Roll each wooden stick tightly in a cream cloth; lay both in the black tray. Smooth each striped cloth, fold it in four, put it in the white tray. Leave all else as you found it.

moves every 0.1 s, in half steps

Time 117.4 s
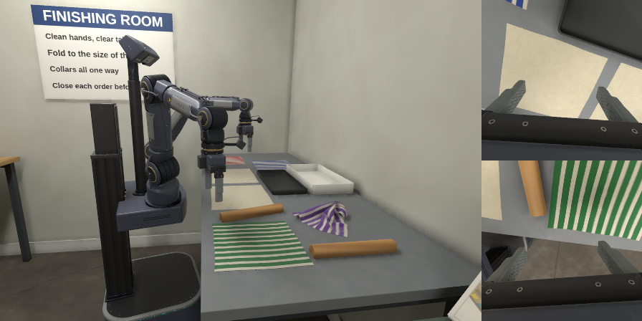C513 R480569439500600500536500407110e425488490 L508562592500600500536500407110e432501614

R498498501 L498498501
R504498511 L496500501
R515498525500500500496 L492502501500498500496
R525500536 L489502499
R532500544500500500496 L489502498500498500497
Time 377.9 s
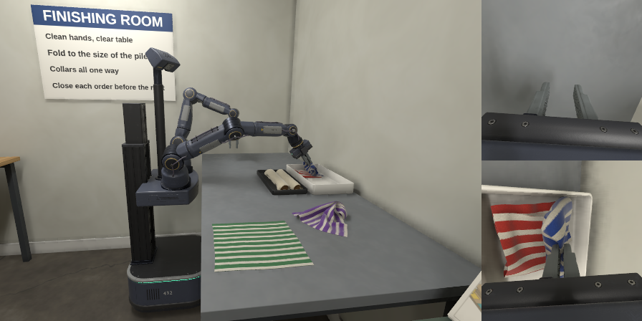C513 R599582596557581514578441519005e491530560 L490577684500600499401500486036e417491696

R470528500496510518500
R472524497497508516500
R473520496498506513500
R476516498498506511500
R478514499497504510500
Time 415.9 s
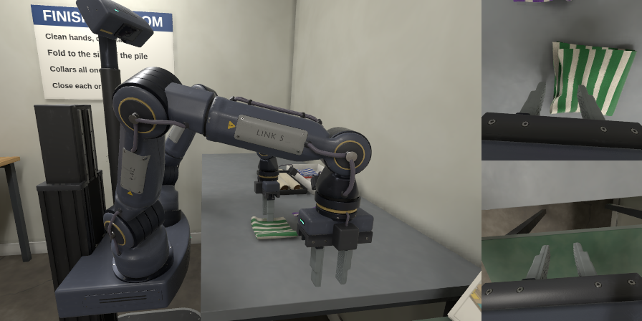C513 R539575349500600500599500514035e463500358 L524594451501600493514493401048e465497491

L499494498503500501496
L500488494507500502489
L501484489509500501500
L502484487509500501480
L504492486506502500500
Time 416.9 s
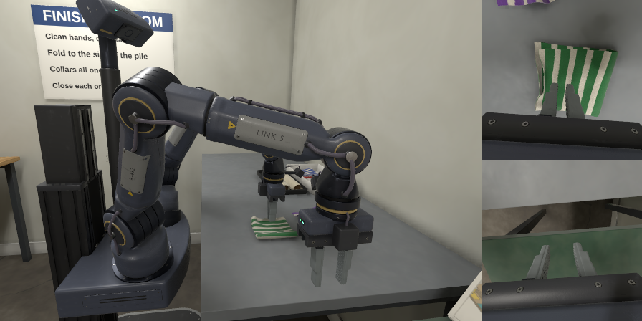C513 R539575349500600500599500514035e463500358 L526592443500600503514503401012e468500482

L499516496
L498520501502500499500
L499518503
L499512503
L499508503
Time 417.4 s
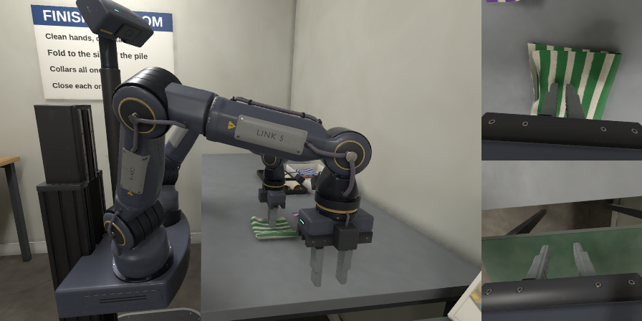C513 R539575349500600500599500514035e463500358 L527597443499600505514505401012e470502480

L498506501
L498506501
hold
hold
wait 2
L498502505498500501507
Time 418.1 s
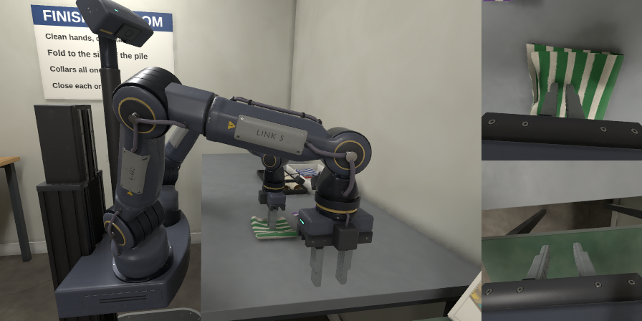C513 R539575349500600500599500514035e463500358 L527598443499600505514505401012e470502479

L496502508497500499513
L495502510
L495500510500500500520
L497500510498500501500
L498502507498500501508
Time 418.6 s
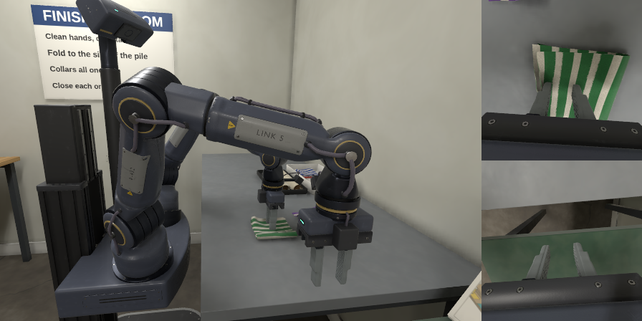C513 R539575349500600500599500514035e463500358 L526598445500600503514503401031e469501482

L497502510
L495502510500500500507
L498502511
L498502511500500500507
L498502511
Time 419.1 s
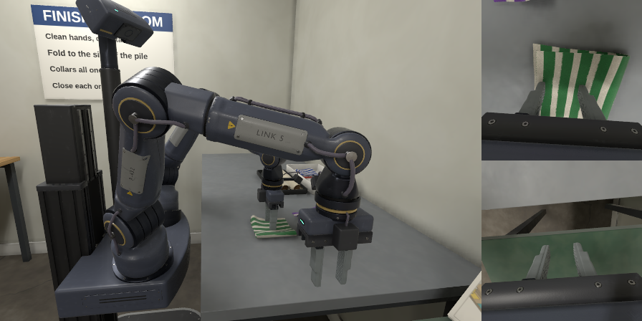C513 R539575349500600500599500514035e463500358 L526598446500600502514502401050e469501483

L497502510498500501507
L495502510
L495502510500500500507
L497502510
L497502510
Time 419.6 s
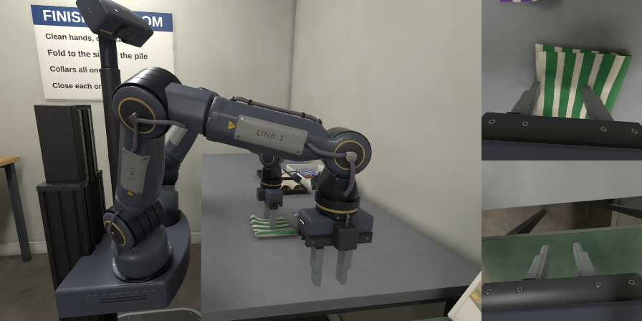C513 R539575349500600500599500514035e463500358 L526598448500600501514501401064e469500485

hold
hold
hold
L499492503500500500497
L498484501
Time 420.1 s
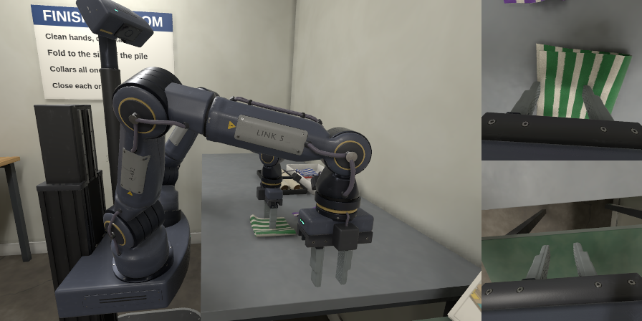C513 R539575349500600500599500514035e463500358 L526598449499600501514501401064e468500485

L497478497500500500496
L498476494
L501482489502500499500
L501488483502500499492
L503492472502500499500
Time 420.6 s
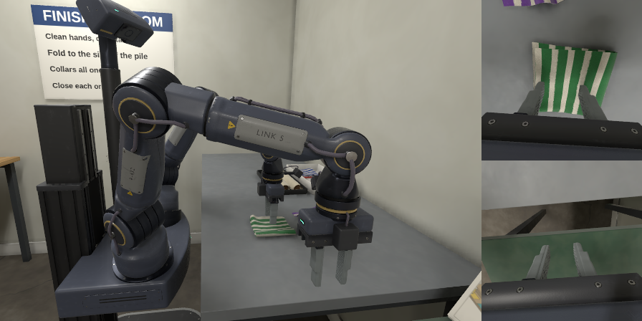C513 R539575349500600500599500514035e463500358 L526593446500600502514502401052e467499484

L504494461504500501495
L504496456504500501500
L504496456504500501496
L502498461
L502500468502500499500
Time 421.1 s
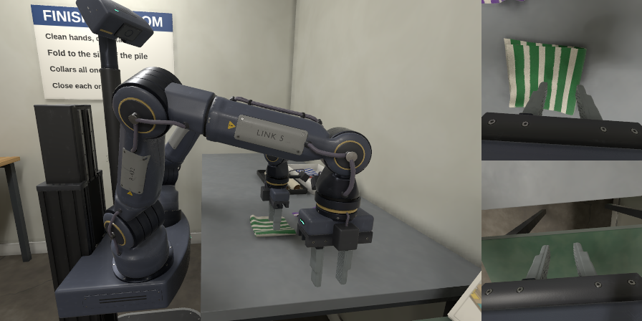C513 R539575349500600500599500514035e463500358 L528592434499600506514506401043e470503475

L500508475503500501500
L500516481502500499500
L499518490502500499500
L499516496500500500497
L500512500
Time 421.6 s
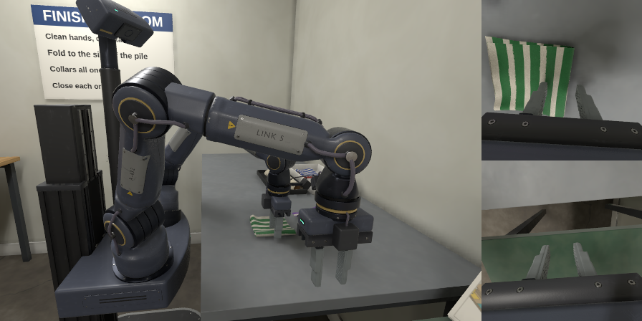C513 R539575349500600500599500514035e463500358 L528596430499600508514508401043e472507470

L498510501
L498508501
L498508501
L499506503
L499504503
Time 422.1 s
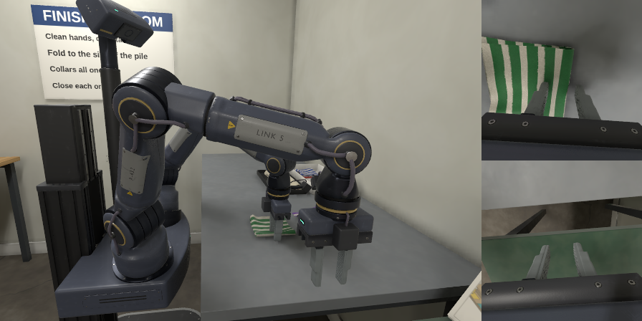C513 R539575349500600500599500514035e463500358 L528598430499600507514508401040e472507470

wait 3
L498502505502500499497
L498502507504500499493
L496502508
L497502510503500501494
L497502510504500501500
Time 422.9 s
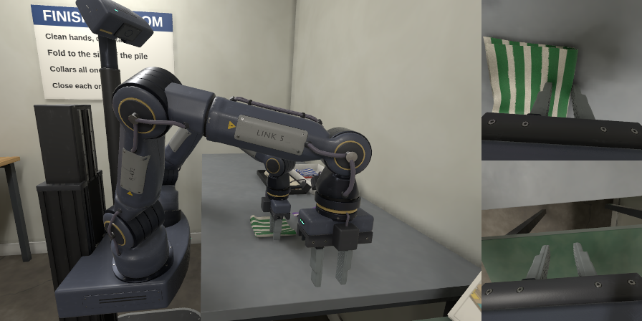C513 R539575349500600500599500514035e463500358 L528598431499600509514509401030e472507470

L497502510504500501495
L497502510504500501500
L497502510504500501496
L497502510504500501500
L496502508506500500496
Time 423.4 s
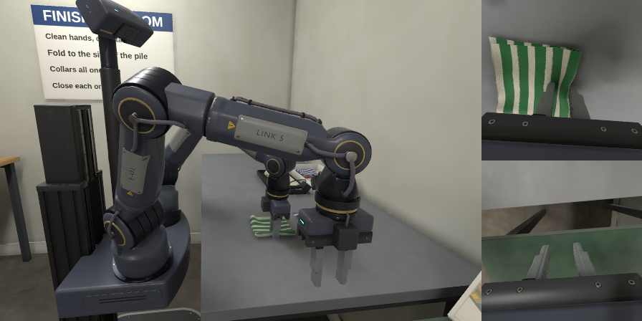C513 R539575349500600500599500514035e463500358 L528598432498599512514512402021e472507469

L497502510507500502500
L496502508507500502495
L497502510507500502500
L497502510506500500496
L497502510
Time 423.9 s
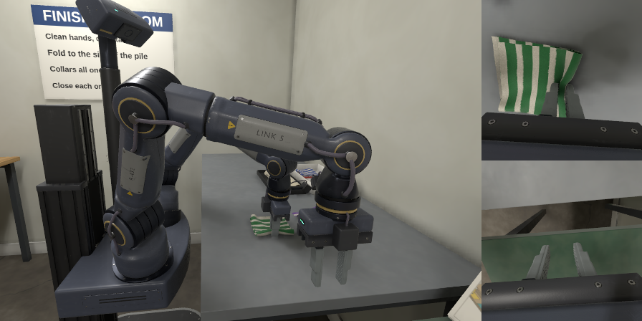C513 R539575349500600500599500514035e463500358 L527598433498599517513517402011e472508467

L497502510502498499496
L497502510
L497502510
hold
hold
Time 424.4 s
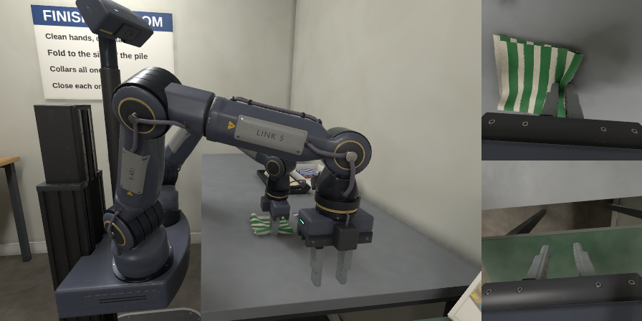C513 R539575349500600500599500514035e463500358 L527598434498598518514518403009e472508468

hold
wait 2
L498496505500502500500
L498490507498502501500
L499482504496500499500
L499478503
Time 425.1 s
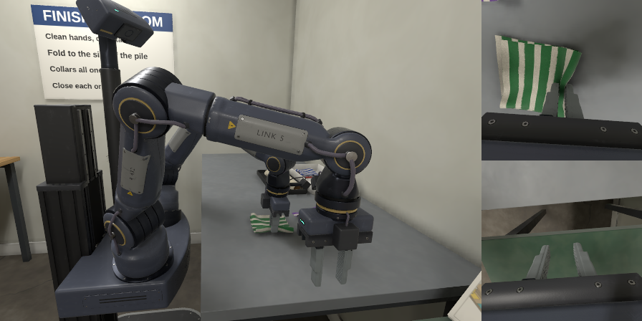C513 R539575349500600500599500514035e463500358 L527596435498599516514516402009e471507469

L497476503497500499500
L498474505496500499500
L497470510496500499500
L496466512496500499500
L497460516494500500500
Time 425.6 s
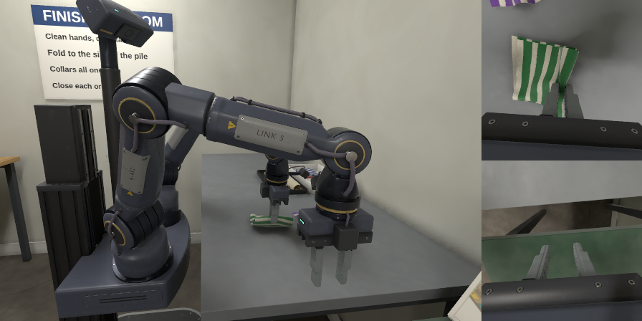C513 R539575349500600500599500514035e463500358 L527589437498599513514513402009e469503473

L496456520493500498500
L498454524
L498452524497500499500
L501450527498506501500
L502448531500514500500
